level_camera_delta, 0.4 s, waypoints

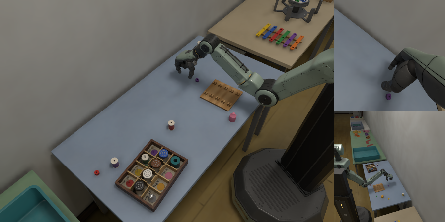R 60 946 1039, 1 100 -1, -76 1 65, 30, tips 19 22 149, 19 90 150, 8 53 90, -13 48 80. Base. Camera 1025, -3 77 64, 100 4 0

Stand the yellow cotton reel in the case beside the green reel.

R547505637501519501499t500500500i500500500m500500500r500500500 B500500500
